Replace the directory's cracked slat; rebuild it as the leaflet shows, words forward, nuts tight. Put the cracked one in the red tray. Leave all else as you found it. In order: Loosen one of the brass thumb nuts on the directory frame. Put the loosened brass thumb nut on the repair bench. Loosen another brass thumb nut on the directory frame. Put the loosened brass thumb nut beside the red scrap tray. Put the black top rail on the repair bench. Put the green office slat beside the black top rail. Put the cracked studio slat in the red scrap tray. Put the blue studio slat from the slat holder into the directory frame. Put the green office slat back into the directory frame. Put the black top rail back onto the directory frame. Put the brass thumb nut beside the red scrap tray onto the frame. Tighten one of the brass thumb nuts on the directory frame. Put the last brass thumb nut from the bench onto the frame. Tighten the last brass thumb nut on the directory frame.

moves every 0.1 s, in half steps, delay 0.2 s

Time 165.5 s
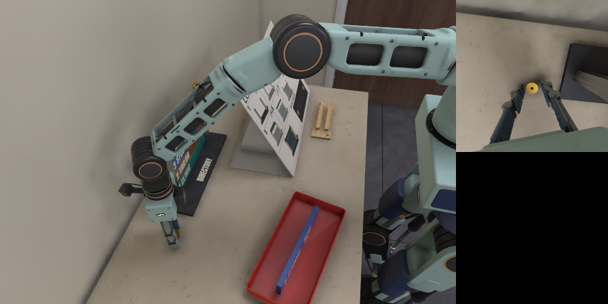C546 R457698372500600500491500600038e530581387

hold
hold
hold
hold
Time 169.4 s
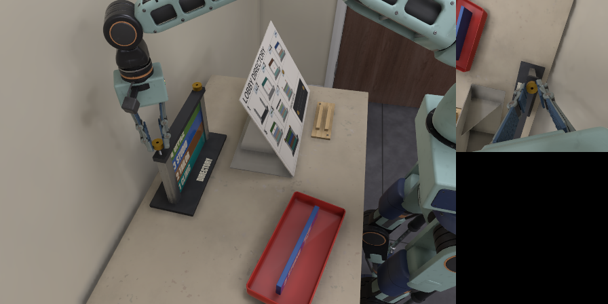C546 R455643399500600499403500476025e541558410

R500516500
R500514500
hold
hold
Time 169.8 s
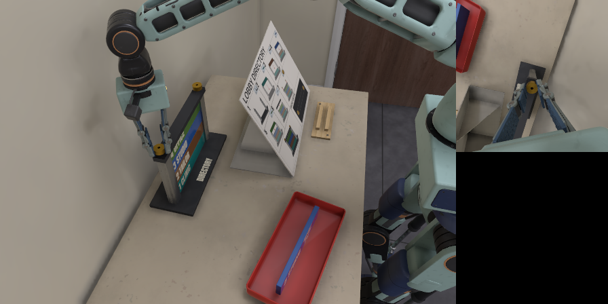C546 R455647399500600500403500476025e540559410

R500504500500536500500
R500504500500576500500
R500504500500600500500
R500504500500612500500
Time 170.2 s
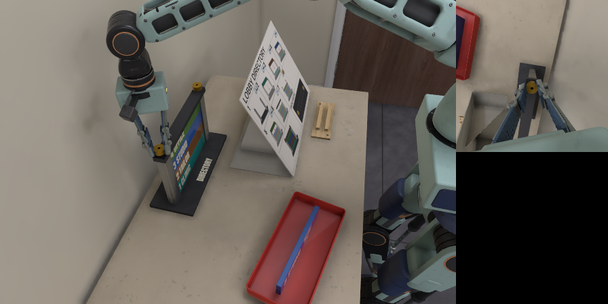C546 R455647399500600500400500495025e540559410

R500504500500616500500
R500504500500620500500
R501504502499618498500
R501504502499618498500
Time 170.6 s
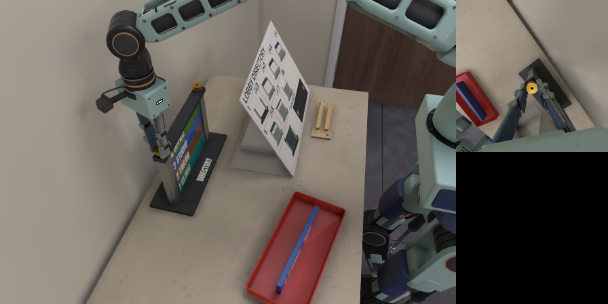C546 R455647399500600500430500571025e540556406

R501504502499620498500e500496484
R503504501499618498500
R503504501499618498500
R503504501499620498500
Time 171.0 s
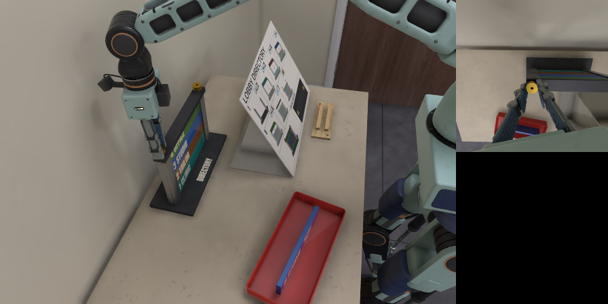C546 R455647399499600500512500599025e540555401

R503504501499618498500
R503504501499620498500
R503504501500622500500
R503504501500616500500
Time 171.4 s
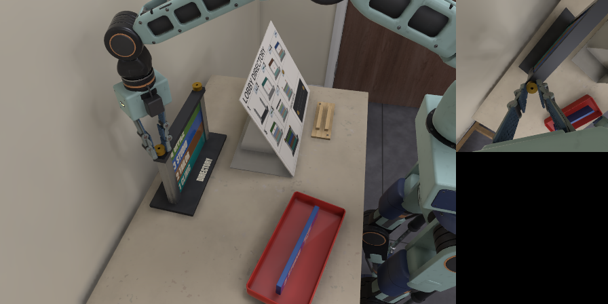C546 R455647399500600500585500552025e540554396

R503504501500604500500e499500489
R503504501500590500512
R503504501498552501500
R502504499500518500500
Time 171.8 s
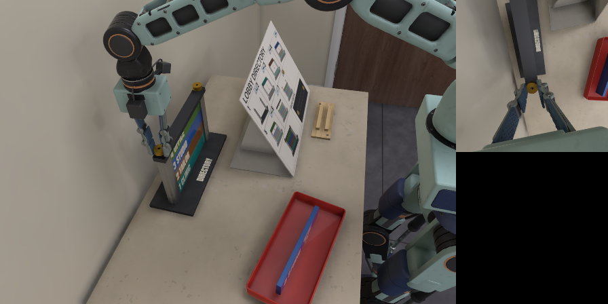C546 R455647399500600500596500473025e539554392

hold
R500500500500496500500
R501500502500476500500
R500498500500450500500
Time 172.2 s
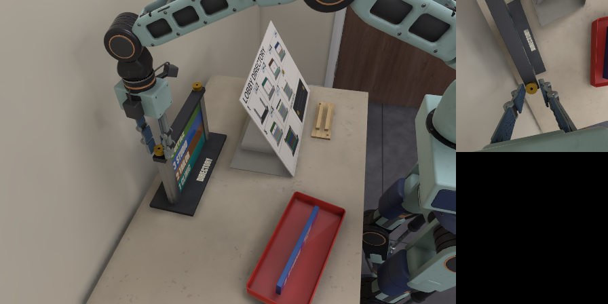C546 R455647399500600500591500459037e539554391

R500500500500422500500
R500500500500398500500
R500500500500388500500
R500500500500384500500
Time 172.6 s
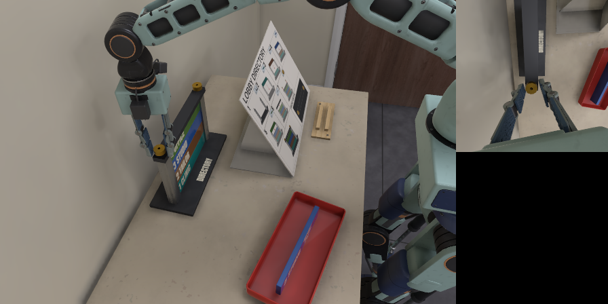C546 R455647399500600500600500504037e540553393

R500500500500384500500
R500500500500386500500
R500500500500388500500
R500500500500386500500
